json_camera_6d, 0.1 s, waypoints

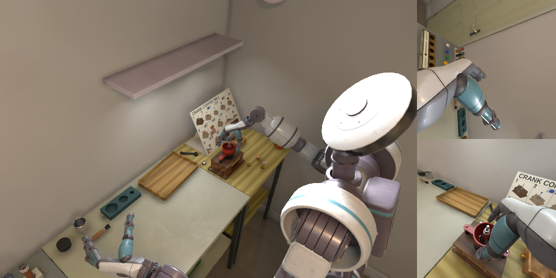R 116 42 1622, -19 94 30, -92 -28 28, 59, tips 21 4 153, 21 112 155, 9 54 92. L -298 273 834, -40 -67 63, 88 -46 6, 119, tips 21 14 152, 30 -130 154, 6 -130 154. Base. Camera 2001, 4 -78 -63
{"right": {"position": [0.116, 0.042, 1.622], "rotation": [-0.347, 0.219, -0.912, -0.919, -0.276, 0.283], "gripper": 0.059, "thumb": [0.021, 0.004, 0.153], "index": [0.021, 0.112, 0.155], "middle": [0.009, 0.054, 0.092]}, "left": {"position": [-0.298, 0.273, 0.834], "rotation": [-0.248, -0.579, -0.777, 0.884, -0.464, 0.064], "gripper": 0.119, "thumb": [0.021, 0.014, 0.152], "index": [0.030, -0.130, 0.154], "middle": [0.006, -0.130, 0.154]}, "base": [0.000, 0.000, 0.000]}

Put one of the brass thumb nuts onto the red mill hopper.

{"right": {"position": [0.117, 0.023, 1.606], "rotation": [-0.347, 0.219, -0.912, -0.919, -0.276, 0.283], "gripper": 0.060, "thumb": [0.021, 0.003, 0.153], "index": [0.021, 0.112, 0.155], "middle": [0.009, 0.054, 0.093]}, "left": {"position": [-0.298, 0.272, 0.834], "rotation": [-0.247, -0.580, -0.776, 0.883, -0.464, 0.066], "gripper": 0.119, "thumb": [0.021, 0.013, 0.152], "index": [0.030, -0.130, 0.154], "middle": [0.006, -0.130, 0.154]}, "base": [0.000, 0.000, 0.000]}
